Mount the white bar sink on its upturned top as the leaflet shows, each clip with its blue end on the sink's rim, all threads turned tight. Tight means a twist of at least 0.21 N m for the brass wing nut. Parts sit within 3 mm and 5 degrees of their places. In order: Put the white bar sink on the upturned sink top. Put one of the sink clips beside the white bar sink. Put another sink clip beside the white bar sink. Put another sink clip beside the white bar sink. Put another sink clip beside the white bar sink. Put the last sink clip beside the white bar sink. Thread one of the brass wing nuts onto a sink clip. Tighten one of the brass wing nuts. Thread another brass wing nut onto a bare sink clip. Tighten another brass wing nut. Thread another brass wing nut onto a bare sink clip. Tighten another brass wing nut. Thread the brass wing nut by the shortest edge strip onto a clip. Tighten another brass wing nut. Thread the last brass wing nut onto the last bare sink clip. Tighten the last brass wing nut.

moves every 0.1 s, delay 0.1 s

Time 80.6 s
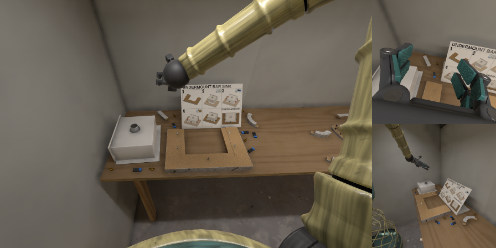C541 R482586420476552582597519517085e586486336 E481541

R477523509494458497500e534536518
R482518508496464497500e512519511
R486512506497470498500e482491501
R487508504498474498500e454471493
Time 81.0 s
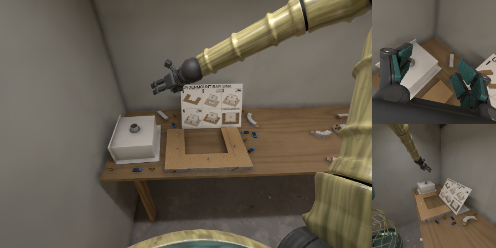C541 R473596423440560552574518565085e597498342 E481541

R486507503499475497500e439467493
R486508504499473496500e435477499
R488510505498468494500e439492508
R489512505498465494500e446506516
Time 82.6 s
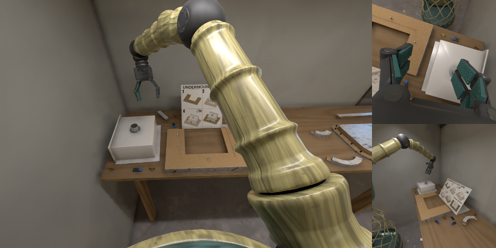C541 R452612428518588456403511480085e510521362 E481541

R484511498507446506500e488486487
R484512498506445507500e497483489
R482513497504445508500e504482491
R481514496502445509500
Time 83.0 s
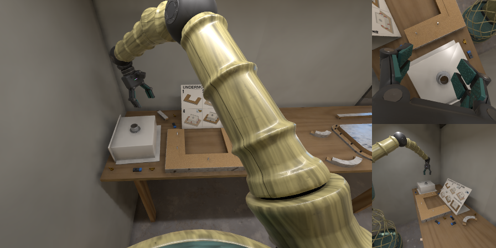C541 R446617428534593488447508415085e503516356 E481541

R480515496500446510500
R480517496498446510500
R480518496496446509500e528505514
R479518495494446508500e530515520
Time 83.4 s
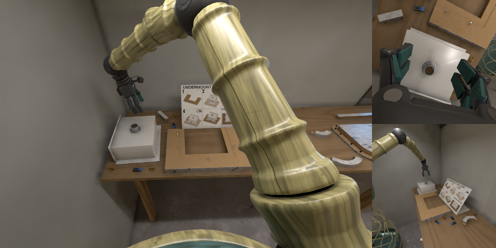C541 R437624427521597510527505404085e509512357 E481541

R479519495493447507500e528523523
R479519495493449506500e524529523
R480518496492452504500e518534522
R483517497492455502500e510536520
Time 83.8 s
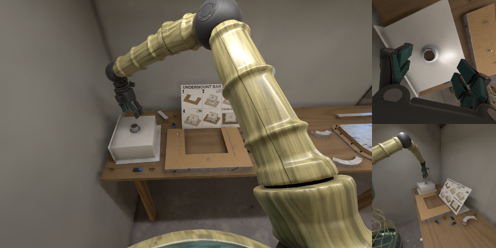C541 R428632425504599510587501451085e520521365 E481541

R485516499493460501500
R489512499495470501500
R493507499496480500500
R497503499498490500500
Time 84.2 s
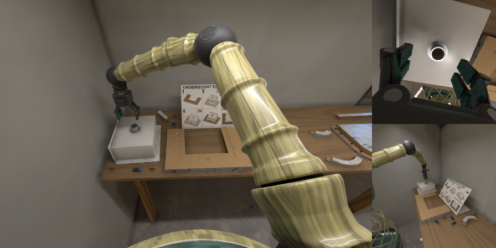C541 R423638424500600501600500502085e522534372 E481541

R499501500500497500500
hold
hold
R502510499
R505520499
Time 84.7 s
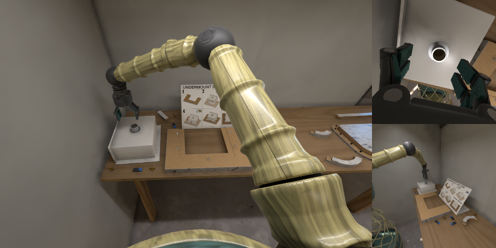C541 R422639424500600500600500508085e521537373 E481541

R507529500
R507532500e505517506
R505529499e503517506
R504523499
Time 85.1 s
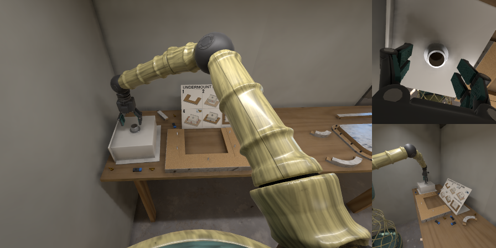C541 R424650424500600500600500508085e522542374 E481541

R502517499
R501514499
R500507500
R500502500
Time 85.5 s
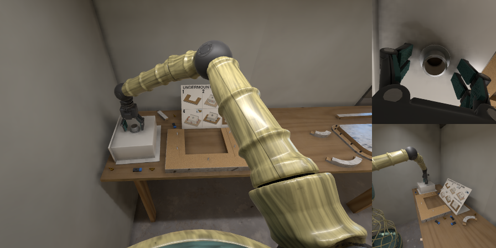C541 R426659424500600500600500508085e521546376 E481541

hold
hold
hold
R500500500500500500460
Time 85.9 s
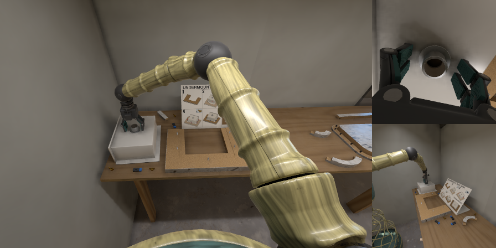C541 R426659424500600500600500508085e521547376 E481541

R500500500500500500460
R500499500500500500460
R500499500500500500460
R500500500500500500460
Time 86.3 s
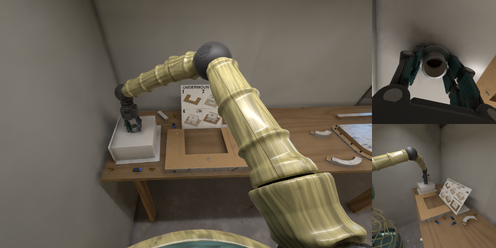C541 R425659424500600500600500508045e521547376 E481541

R500501500500500500460
R500501500500500500490
R500501500500500500490
R500501500500500500490
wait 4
R499498500
R499495500
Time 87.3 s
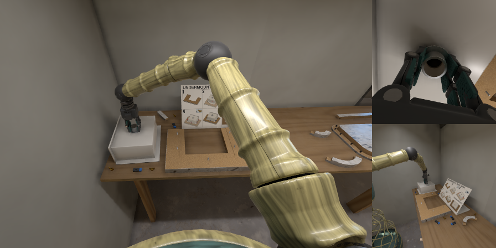C541 R426659424500600500600500508040e521547376 E481541

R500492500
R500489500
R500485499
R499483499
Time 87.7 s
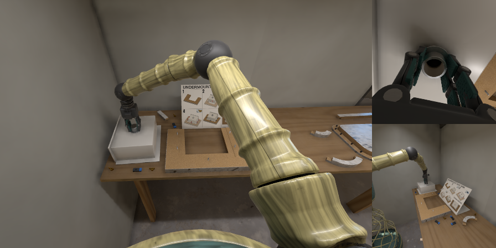C541 R426658424500600500600500508040e522546375 E481541

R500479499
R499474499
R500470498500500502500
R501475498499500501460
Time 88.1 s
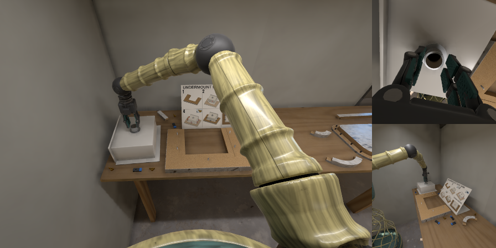C541 R425649424500600500600500508041e522542375 E481541

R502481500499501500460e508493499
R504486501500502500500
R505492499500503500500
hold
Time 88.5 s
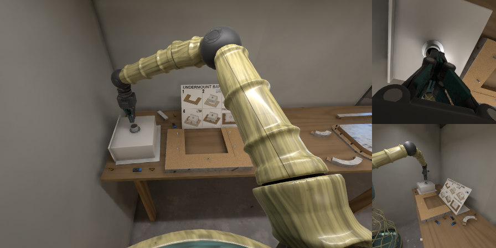C541 R427641424499600500600501506000e526537373 E481541

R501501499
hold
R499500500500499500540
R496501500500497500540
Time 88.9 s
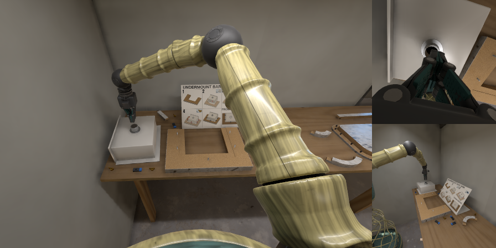C541 R427641424500600500600500505000e526536373 E481541

R494504500500496500540
R495504500500497500540
R498501500500499500540
R500499500500500500532
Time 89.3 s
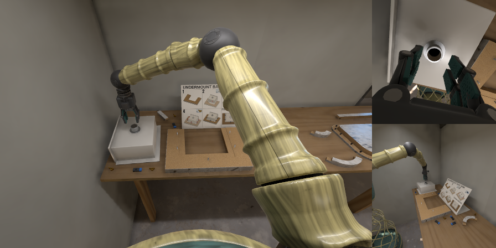C541 R426642424500600500600500509058e525538374 E481541

hold
hold
hold
hold
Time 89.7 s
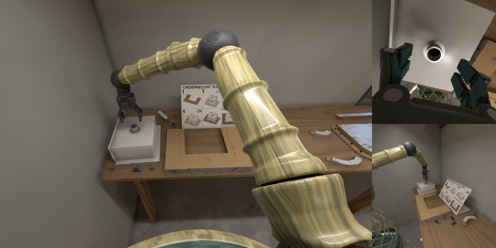C541 R425642424500600500600500509085e525538374 E481541

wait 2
R500508499
R500517499
R500525499
R500527500501500500500
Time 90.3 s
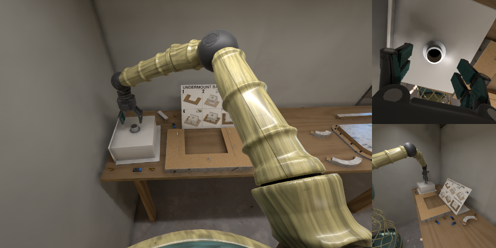C541 R425646424500600500600500509085e524539374 E481541

R500524500
R500517500
R500513500e498510503
R500512499e499508502
